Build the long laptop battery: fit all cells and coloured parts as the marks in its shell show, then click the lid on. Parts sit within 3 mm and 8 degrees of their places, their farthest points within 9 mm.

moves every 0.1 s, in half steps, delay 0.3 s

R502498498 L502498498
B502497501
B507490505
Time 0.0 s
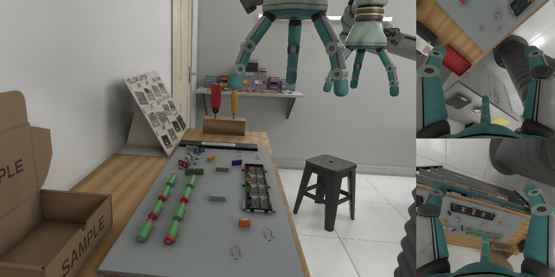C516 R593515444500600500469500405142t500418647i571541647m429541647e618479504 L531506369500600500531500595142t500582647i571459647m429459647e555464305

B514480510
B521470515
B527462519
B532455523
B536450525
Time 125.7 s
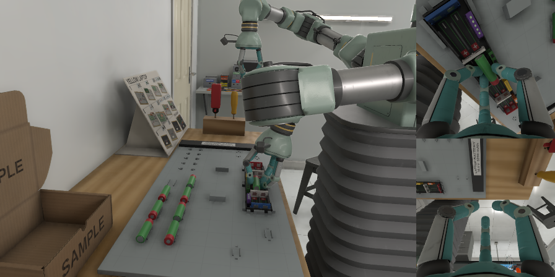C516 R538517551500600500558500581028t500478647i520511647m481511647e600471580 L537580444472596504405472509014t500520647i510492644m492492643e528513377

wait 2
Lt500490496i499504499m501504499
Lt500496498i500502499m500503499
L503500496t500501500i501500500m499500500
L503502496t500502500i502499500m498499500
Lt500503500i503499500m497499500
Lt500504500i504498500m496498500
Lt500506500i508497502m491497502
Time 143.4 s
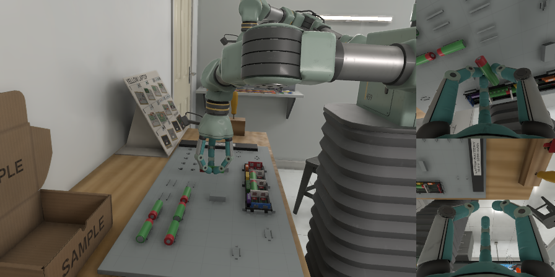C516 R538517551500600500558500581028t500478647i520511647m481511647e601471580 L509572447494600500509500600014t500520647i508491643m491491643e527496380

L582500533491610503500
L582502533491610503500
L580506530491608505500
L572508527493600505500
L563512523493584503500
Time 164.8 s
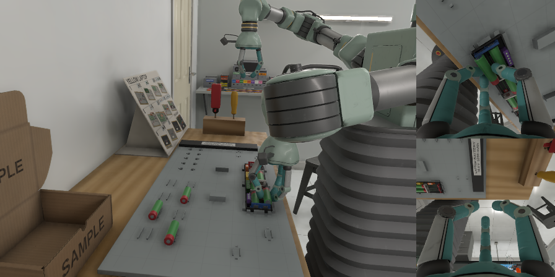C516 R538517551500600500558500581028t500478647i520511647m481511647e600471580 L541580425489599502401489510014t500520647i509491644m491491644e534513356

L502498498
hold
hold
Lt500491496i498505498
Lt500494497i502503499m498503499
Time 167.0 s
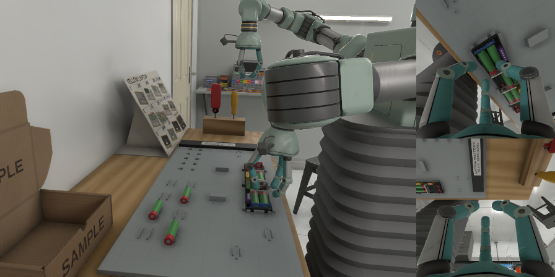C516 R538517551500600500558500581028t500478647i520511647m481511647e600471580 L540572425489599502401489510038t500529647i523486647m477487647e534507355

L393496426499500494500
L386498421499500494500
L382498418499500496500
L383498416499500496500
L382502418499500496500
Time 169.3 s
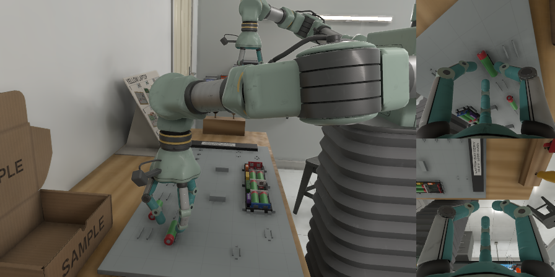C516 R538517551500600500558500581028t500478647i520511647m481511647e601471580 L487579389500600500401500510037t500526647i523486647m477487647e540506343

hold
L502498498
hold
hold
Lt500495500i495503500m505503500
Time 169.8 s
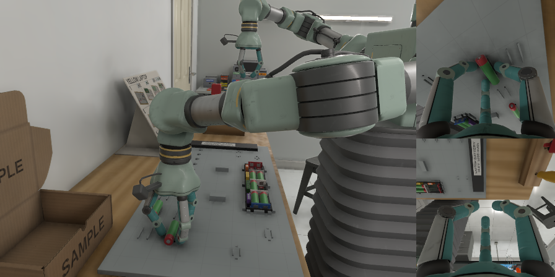C516 R538517551500600500558500581028t500478647i520511647m481511647e601471580 L487583389500600500401500510037t500526647i523486647m477487647e540508344

L500498498500502500500
Lt500495500i495503500m505503500
Lt500495500i495504500m505503500
L502498500t500497499i496503498m504503498
L502498500t500493497i490506495m509506495
L502494500t500489494i487509492m513508492
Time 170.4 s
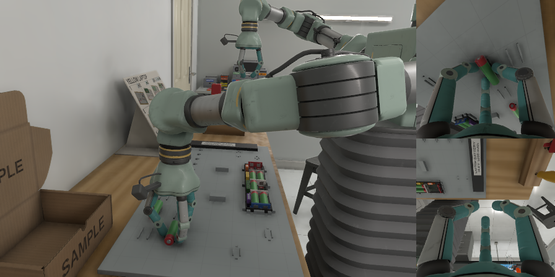C516 R538517551500600500558500581028t500478647i520511647m481511647e601471580 L487583389500600500401500511026t500521647i518489647m482489647e540507344

L502490498t500488495m511508494
L502476498t500487494i493509495m508509495
L502464498t500488495i493508496m507508496
L504448501
L506440503502506500500
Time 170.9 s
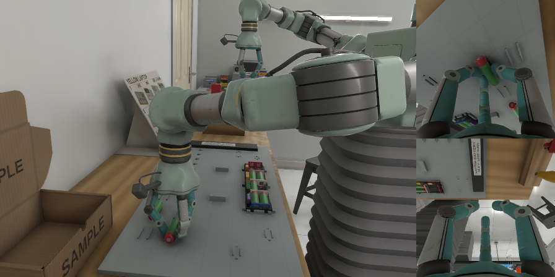C516 R538517551500600500558500581028t500478647i520511647m481511647e600471580 L487582389500600500401500511014t500520646i509491643m492491643e540507344

L514448511502520500500
L525466521500538500500
L540486536500562502500t500489495i497507497m503507497
L552494550500584502500
L561498559499600504500
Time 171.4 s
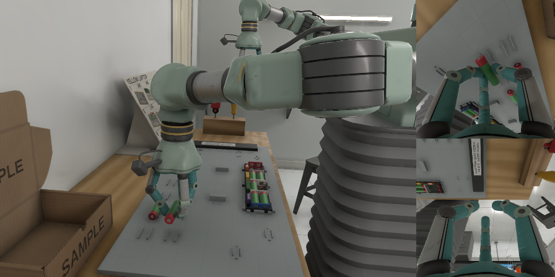C516 R538517551500600500558500581028t500478647i520511647m481511647e601471580 L489571391500600501402499521012t500520646i507492643m493491643e540501343

L566500564497606504500
L567500567497610504500i498506498m502506498
L570500565497610504500
L570498565497612504500
L570498565497610504500
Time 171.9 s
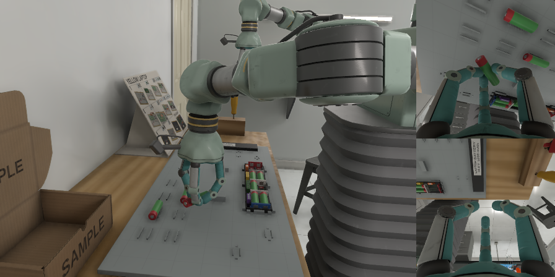C516 R538517551500600500558500581028t500478647i520511647m481511647e601471580 L501571404497600500443498582012t500520646i508492643m493491643e539498345

L567498567495610503500
L568500565495610503500
L568500565493612503500
L568500565493612503500
L568500565493610503500
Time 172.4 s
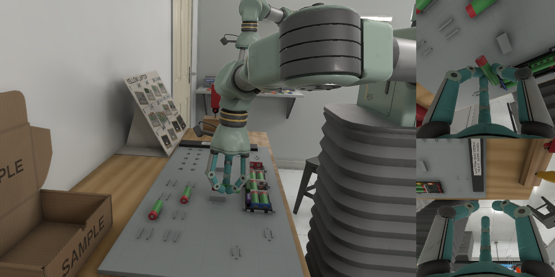C516 R538517551500600500558500581028t500478647i520511647m481511647e600471580 L516571419494600500526501597012t500520646i508491643m493491643e535493353

L568500565493610503500
L568502565493608505500
L567506560491604505500
L556510552493590503500
L546514541493574503500t500490496i498507498m501507498
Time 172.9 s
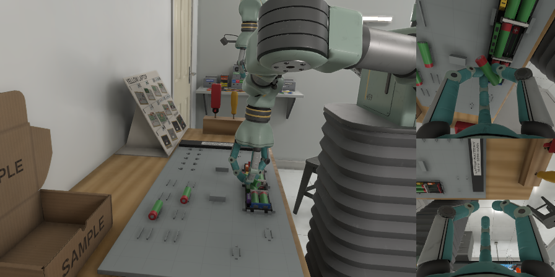C516 R538517551500600500558500581028t500478647i520511647m481511647e600471580 L531572434492600501590507542012t500520646i508491643m493491643e530488369

L530512526496548501500
L518506513498528502500
Li497505498m502505498
L504498501
L502498498t500490496i498505498
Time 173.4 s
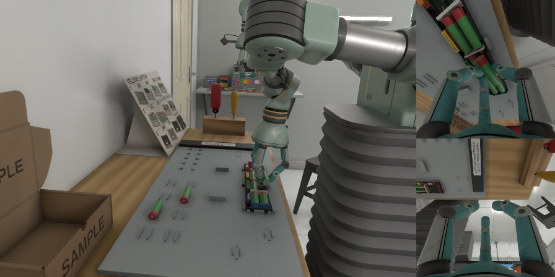C516 R538517551500600500558500581028t500478647i520511647m481511647e600471580 L540575443490599500599510491012t500521647i508492643m492492643e528486382

Li499505498m501505498
hold
Lt500491496
hold
hold
Lt500489496i498505498m503505498
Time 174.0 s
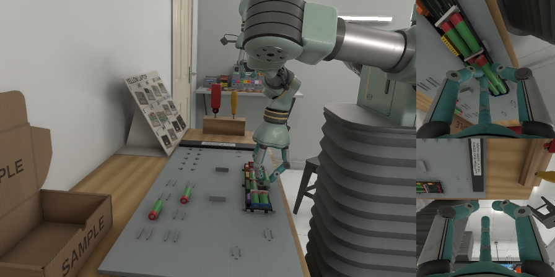C516 R538517551500600500558500581028t500478647i520511647m481511647e600471580 L540575444490599501599510490013t500521647i508492643m492492643e528486383

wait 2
L502504498
L500510498500498502500
L500516498t500491496i499505499m501505499
L502518498m500505499
L503516496t500492496i500504499
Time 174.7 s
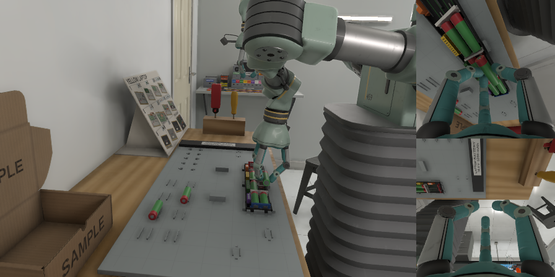C516 R538517551500600500558500581028t500478647i520511647m481511647e600471580 L540576444490599501599510490013t500520647i508491643m493491643e528487383

L503514496m500504499
L501510496
L503506496t500491496i499505498m501505498
L502502498t500490496i498506498m502506498
Li497506497m503506497
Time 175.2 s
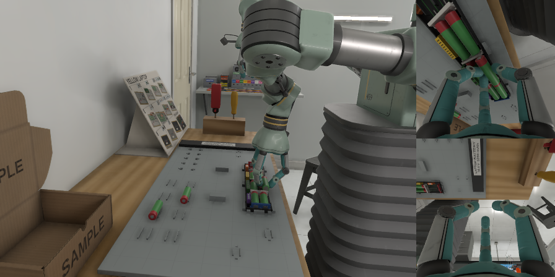C516 R538517551500600500558500581028t500478647i520511647m481511647e600471580 L540580444489599500599511491013t500521647i508491643m492491643e528490384

Lt500489495
hold
hold
Lt500491496i498505498m502505498
Lt500497498i505501501m495501501
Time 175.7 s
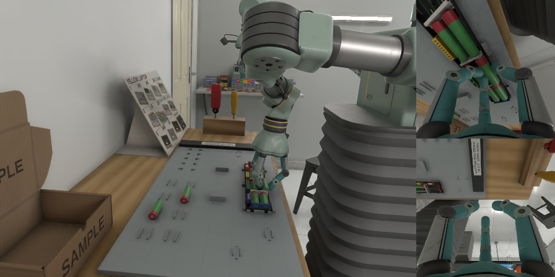C516 R538517551500600500558500581028t500478647i520511647m481511647e600471580 L540581444489599500599511491012t500520647i508492643m493492643e528490384

Lt500504499i512496503m487496503
Lt500506500i515495504m485495504
Li514496503m486496503
Li511495503m489496503
Li509495502m491496502
Li508495502m493495502
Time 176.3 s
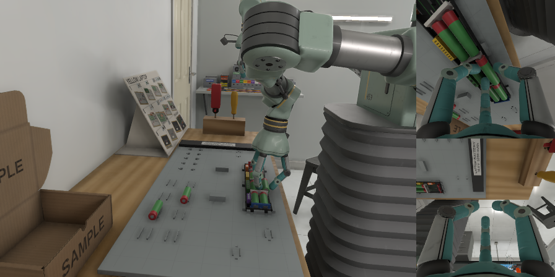C516 R538517551500600500558500581028t500478647i520511647m481511647e600471580 L540580444489599500599511491030t500526646i519490645m481489645e528490384

hold
Li505494502m496495501
L498494498i504494502m497495501
L498482498i503494502m498494501
L496468497500498500500i502494502
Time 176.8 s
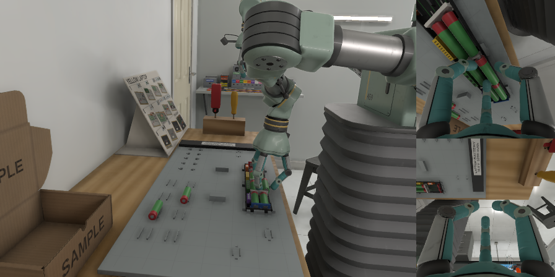C516 R538517551500600500558500581028t500478647i520511647m481511647e600471580 L541580444489599500599511491039t500527647i525489646m475488646e528490384

L496452497500496500500m500496501
L493452493500488500500i498500500m503502500
L484462489502474498500i496503499m504504499
L467478480504450499500
L448490471509426497500i497503499
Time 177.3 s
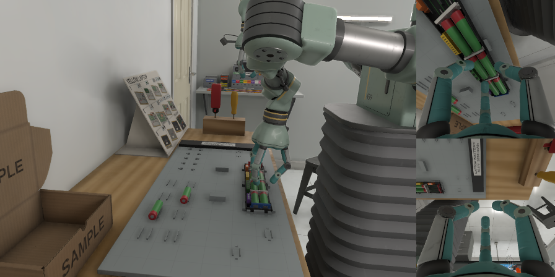C516 R538517551500600500558500581028t500478647i520511647m481511647e600471580 L539573443489599500599511493044t500527647i527483648m474483647e528485382

L435496464509408497500
L426498461511398496500
L424498460509392497500
L424498458509390497500
L424498458509390497500
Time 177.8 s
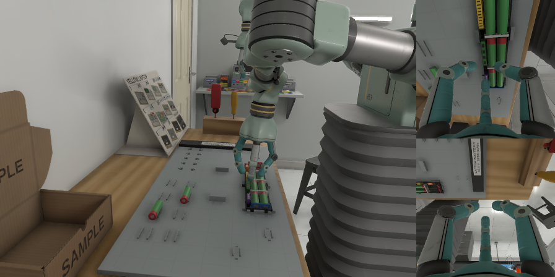C516 R538517551500600500558500581028t500478647i520511647m481511647e600471580 L528571438491600500587508548037t500527647i523486647m477486646e530487372

L422498458509390497500
L422498460507390497500
L422498460507390497500
L422498460505390497500
L422498458505390497500
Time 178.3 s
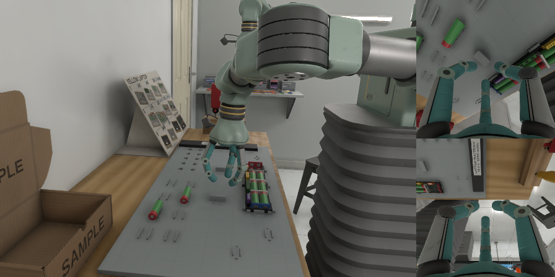C516 R538517551500600500558500581028t500478647i520511647m481511647e601471580 L510571429495600500520501598037t500527647i523487647m477487646e531494363

L422496460505390497500
L424498458503390496500
L424500460502390498500
L426504461500392498500
L431508464500402498500
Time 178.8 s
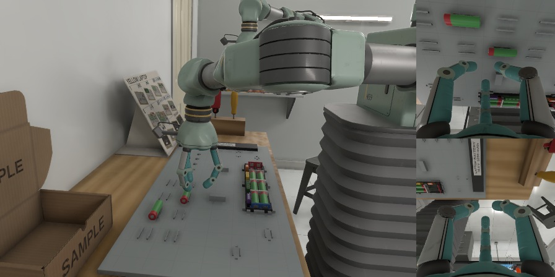C516 R538517551500600500558500581028t500478647i520511647m481511647e601471580 L492571420498600500438498579037t500527647i523487647m477487646e531498361

L443512468500416498500
L459512477500440500500
L476508486500464500500
L489502492500482500500
hold
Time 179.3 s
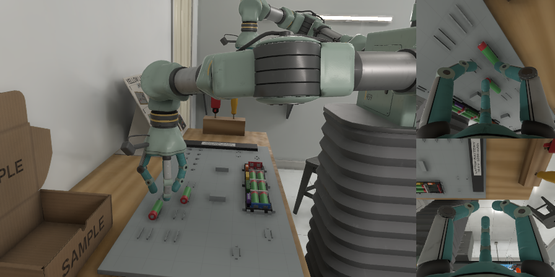C516 R538517551500600500558500581028t500478647i520511647m481511647e601471580 L477573412500600500402500518037t500527647i523487647m477487646e530503366

hold
hold
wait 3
L505512497500500502500
L505526497
L505538497
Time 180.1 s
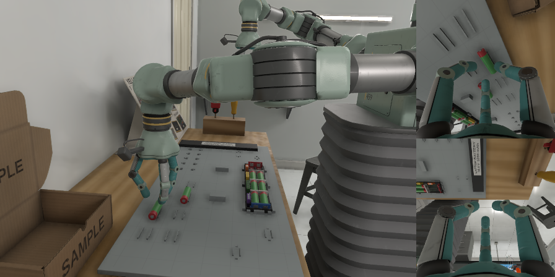C516 R538517551500600500558500581028t500478647i520511647m481511647e601471580 L475574412500600500401500511037t500527647i523487647m477487646e530503367

L503538496
L503532496
L502524498
L502512498
hold
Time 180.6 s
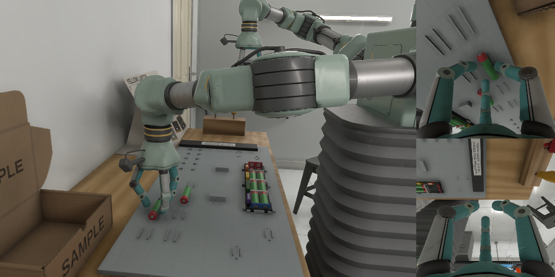C516 R538517551500600500558500581028t500478647i520511647m481511647e601471580 L476581411500600500401500510037t500527647i523487647m477487646e530508367

hold
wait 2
Lt500495500i495503500m504502500
hold
L500498498t500495500m504502500
Lt500495500i495503499m504503500
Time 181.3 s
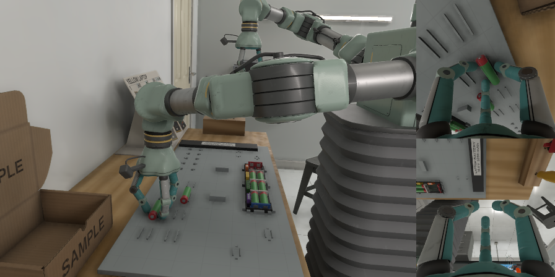C516 R538517551500600500558500581028t500478647i520511647m481511647e601471580 L476583411500600500401500510035t500526647i522487647m478487646e530509368

Lt500501500i496503500m504503500
Lt500499499i498501499m501501499
Lt500494498i494504497m506504497
Lt500489496i488507494m511506494
Lt500487495i487509493m513508493
